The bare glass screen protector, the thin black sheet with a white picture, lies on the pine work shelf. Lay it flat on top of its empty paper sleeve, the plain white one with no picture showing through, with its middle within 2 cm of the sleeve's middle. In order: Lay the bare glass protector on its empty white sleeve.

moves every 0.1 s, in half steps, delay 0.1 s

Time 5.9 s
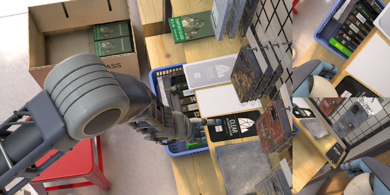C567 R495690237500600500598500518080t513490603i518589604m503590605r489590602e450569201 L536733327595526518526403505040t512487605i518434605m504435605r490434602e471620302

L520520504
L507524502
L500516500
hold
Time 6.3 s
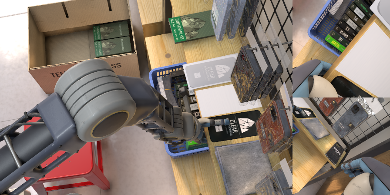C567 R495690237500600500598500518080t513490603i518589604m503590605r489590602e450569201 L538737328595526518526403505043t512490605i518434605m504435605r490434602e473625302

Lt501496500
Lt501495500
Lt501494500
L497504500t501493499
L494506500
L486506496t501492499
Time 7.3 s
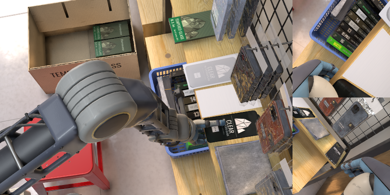C567 R495690237500600500598500518080t513490603i518589604m503590605r489590602e450569201 L533738327595525518525403504045t513492604i518434605m504435605r490434602e473624302

L471500494
L478486496t500484499
L486472496t500484499
L494476497t500486498
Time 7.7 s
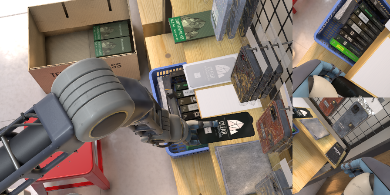C567 R495690237500600500598500518080t513490603i518589604m503590605r489590602e450569201 L530735326595526518526403504035t513482604i518434605m504435605r490434602e472621301

Lt500493499
L499496499t500498499
Lt500501500
Lt500503500
L497492500t500505501
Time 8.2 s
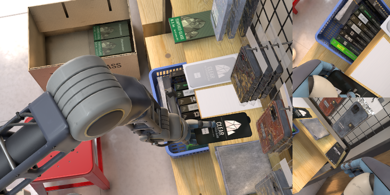C567 R495690237500600500598500518080t513490603i518589604m503590605r489590602e450569201 L530734326595526518526403505031t513479603i518434605m504435605r490434602e471619301

L492486497501500499500t500503501i500501500m500501500r500504500
L471488489510504493500t500498500i500503500
L451494479518506490500t500497500i500505500m500505500r500504500
L458494481519506488500i500510500m500510500r500505500e518504473
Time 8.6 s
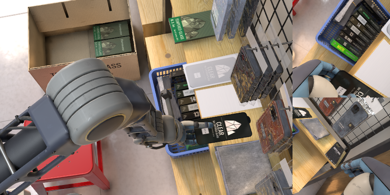C567 R495690237500600500598500518080t513490603i518589604m503590605r489590602e450569201 L523732323596520517521402496028t513479604i517438605m504437605r490438602e473618297

L477492486516504491500t500498501i500505500m500505500r500505500
L489494494509502495500t500498501i500505500m500505500r500505500
Lt500501500i500501500m500501500r500505500
Lt500495498i500505499m500503499
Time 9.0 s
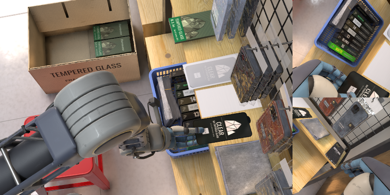C567 R495690237500600500598500518080t513490603i518589604m503590605r489590602e450569201 L521731322597516517517402490021t513477605i517443605m504443605r490443602e475619294

Lt500496500i500505500m500505500r500504500
Lt500497500i500505500r500505500
Lt500499501i500504501m500504501r500505500
Lt500497500i500505500m500505500r500505500
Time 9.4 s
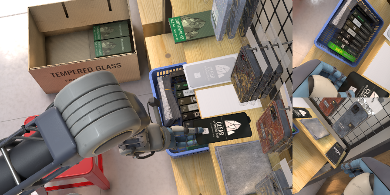C567 R495690237500600500598500518080t513490603i518589604m503590605r489590602e450569201 L521731322597516517518402490013t513474604i517449606m504448606r490449602e475619294

L499498499t500496500i500506500m500505500r500505500
Lt500496500i500507500m500506500r500505500
Lt499496500i500506500m500505500r500505500
Lt499496500i500505499m500506499r500505500
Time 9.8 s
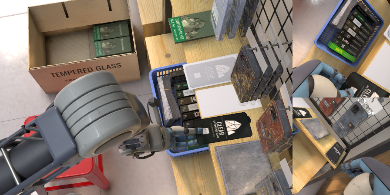C567 R495690237500600500598500518080t513490603i518589604m503590605r489590602e450569201 L521731322597516517518402490001t513469604i518456606m504455606r490455602e475619294

Lt500496500
Lt500495500m500503500
Lt501494498i500504499m500501500r500505500
Lt501489495i499508497m500502498
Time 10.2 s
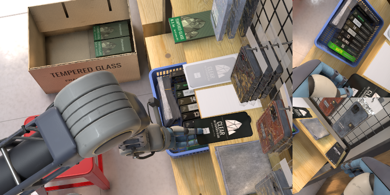C567 R495690237500600500598500518080t513490603i518589604m503590605r489590602e450569201 L521731322597516517518402490000t513467605i518456606m504457606r490458603e475619294

Lt502484493i499512495m500504497
L500496500r500503498
L500486500i499511495r500503498
L500472500
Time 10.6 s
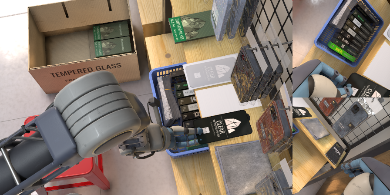C567 R495690237500600500598500518080t513490603i518589604m503590605r489590602e450569201 L522729322597516517518402490000t513467604i519458605m503459604r489461602e474618294

L498458504
L499450511t501484493
L504454526
L508466539501498499500
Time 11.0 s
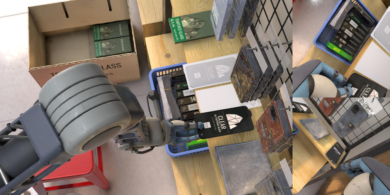C567 R495690237500600500598500518080t513490603i518589604m503590605r489590602e450569201 L522720326597516517517402490000t513467604i519458605m503459604r489461602e470610294

L509480551
L510490559
L510498559500498500500
L510500553
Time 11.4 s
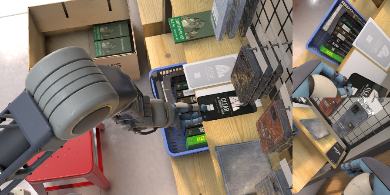C567 R495690237500600500598500518080t513490603i518589604m503590605r489590602e450569201 L524719337597515518517402490000t513467604i519458605m503459604r489461602e467610300

L506504540
L503506524t500484493i497511495m500502499r501504498
L501504510
hold
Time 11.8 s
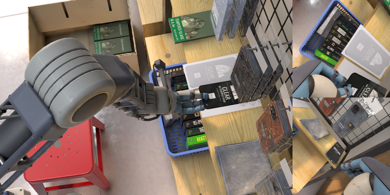C567 R495690237500600500598500518080t513490603i518589604m503590605r489590602e450569201 L526720343597515518517402490000t512467604i515458605m503459604r489462602e466613304

hold
hold
L500502500495500510500
L499506501491500519500t501484494r501501500
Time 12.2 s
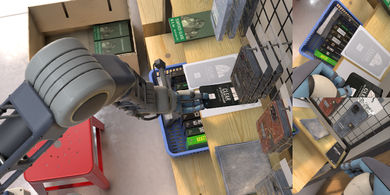C567 R495690237500600500598500518080t513490603i518589604m503590605r489590602e450569201 L526720343597518518520402491000t512467604i514458605m503459604r489463601e465612305

L498506504493498517500
L499506501498498510500
hold
L499500499
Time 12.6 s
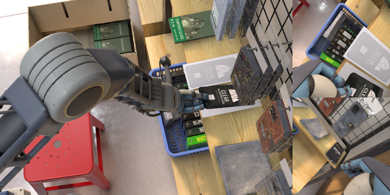C567 R495690237500600500598500518080t513490603i518589604m503590605r489590602e450569201 L526722344595527518528404494000t512467604i514458605m503459604r490462602e464612306

hold
hold
Lt501488496i502510496m500501500r500501500
Lt500496499i501503499
Lt500501500i500499500m500499500r500499500
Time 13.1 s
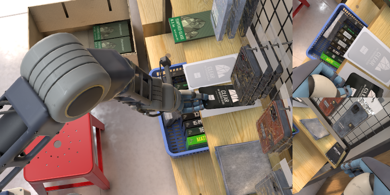C567 R495690237500600500598500518080t513490603i518589604m503590605r489590602e450569201 L526722344595527518528404494000t512467604i515458605m503459604r490462602e464612306

Lt500503500i499497500m500497500r500496500
Lt500505500i499495500m500494500r500495500
Lt501507500i500490500m500491501r500487500
Lt501504500i502492500m500492501
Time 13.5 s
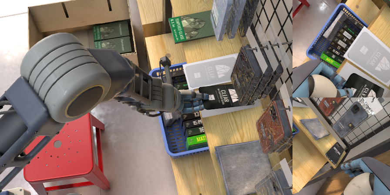C567 R495690237500600500598500518080t513490603i518589604m503590605r489590602e450569201 L526722344595527518528404494006t512472604i514452605m503454604r490457602e464612306

Lr500491500
Li502499500
Li502500500m500499500
L493500498t500502500i501498500m500497500r500497500
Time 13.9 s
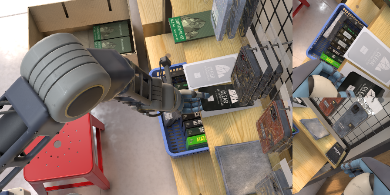C567 R495690237500600500598500518080t513490603i518589604m503590605r489590602e450569201 L526722344595527518528404494013t513474604i516447605m503448605r490448602e464612306

L462516491i501498500r500497500e495504507
L430530485t500505500i500495500m500495500r500495500e497508508
L420520492r500496500e492500510
L430496504t500506500i500495500m500495500r500495500e482488513
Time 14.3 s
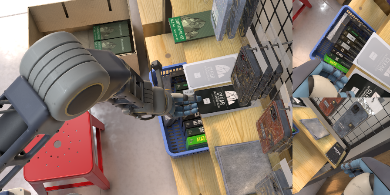C567 R495690237500600500598500518080t513490603i518589604m503590605r489590602e450569201 L516727342594527518529404494020t512477604i517444605m503445605r490444602e463612307

L447480516m500496500r500496500e472478517
L461476522e469478517
L479482516e480486510
Le493494504
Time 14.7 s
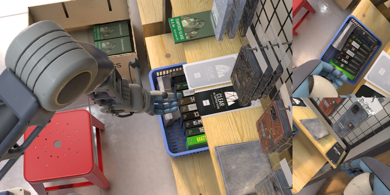C567 R495690237500600500598500518080t513490603i518589604m503590605r489590602e450569201 L506723345595527519528404494028t512481604i517440605m503440605r490440602e458608310

hold
hold
hold
hold
hold
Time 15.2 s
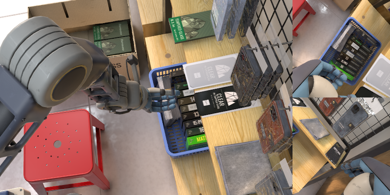C567 R495690237500600500598500518080t513490603i518589604m503590605r489590602e450569201 L505723346595527518528404494029t512482604i517440605m503440605r490439602e458608310

L497498500
hold
hold
hold
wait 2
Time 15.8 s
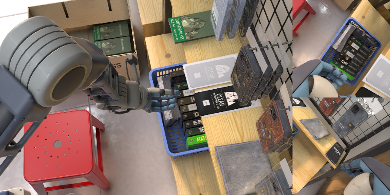C567 R495690237500600500598500518080t513490603i518589604m503590605r489590602e450569201 L505723346595527518528404494029t512482604i517440605m503440605r490439602e457608311

hold
hold
hold
hold
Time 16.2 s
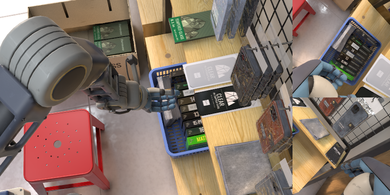C567 R495690237500600500598500518080t513490603i518589604m503590605r489590602e450569201 L505723346595527518528404494029t512482604i517440605m503440605r490439602e457608311

done
